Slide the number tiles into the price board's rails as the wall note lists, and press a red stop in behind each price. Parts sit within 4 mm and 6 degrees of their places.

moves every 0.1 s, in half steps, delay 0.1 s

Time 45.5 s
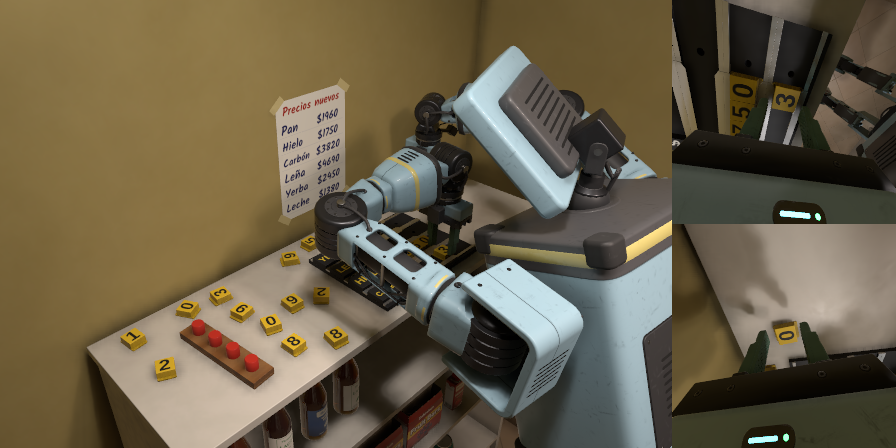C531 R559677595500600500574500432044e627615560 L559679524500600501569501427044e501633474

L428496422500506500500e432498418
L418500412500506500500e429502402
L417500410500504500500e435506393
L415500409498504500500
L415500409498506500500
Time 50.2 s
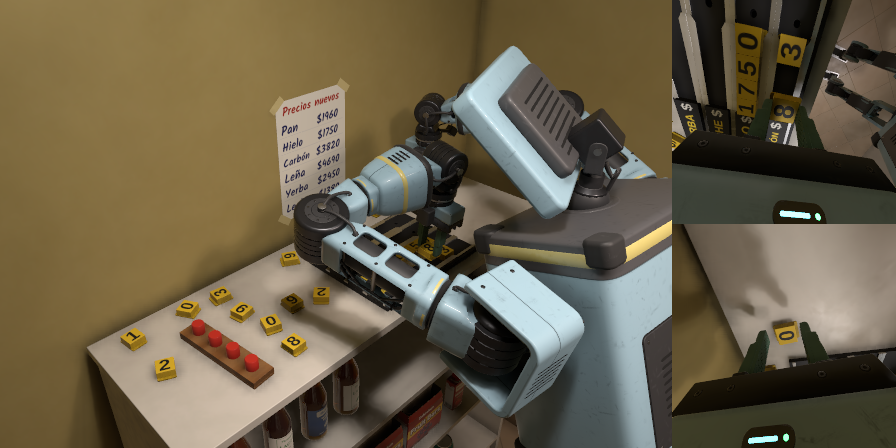C531 R559677595500600500574500432044e627615560 L553673517493600507566510426033e495628466

L568512576506496502500
L545522552504498502500
L521528527
L505528510
L500522502
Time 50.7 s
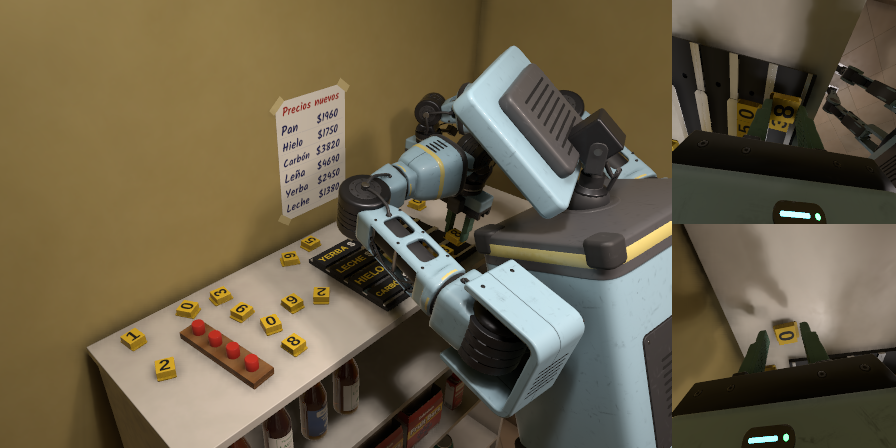C531 R559677595500600500574500432044e627615560 L569677534491599510568513428033e512629482

L500512500
hold
hold
L498500500
hold
L500502500
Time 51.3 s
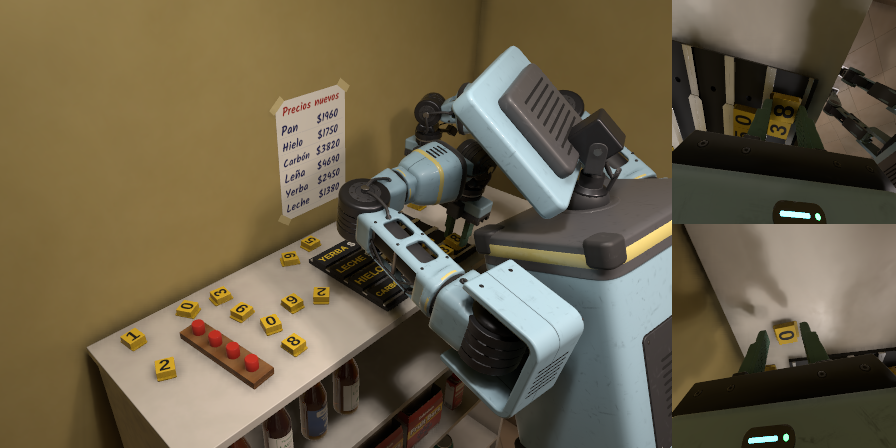C531 R559677595500600500574500432044e627615560 L569680534491599510568514428033e512630483

L500508500502500500500
L500516498
L500512498
L502506498498500496500
L502504498489500487500
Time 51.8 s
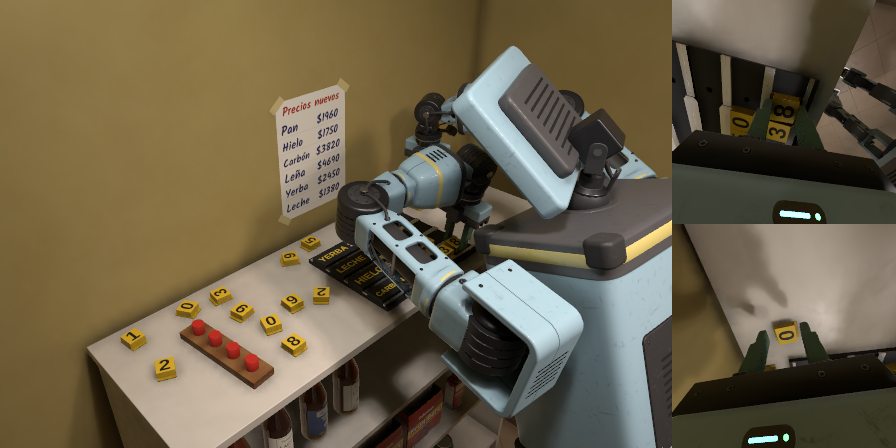C531 R559677595500600500574500432044e627615560 L569683534491599511568514428033e511632482

L500506500481500483500
L498506502487500487500
L498506502
L498504502
hold
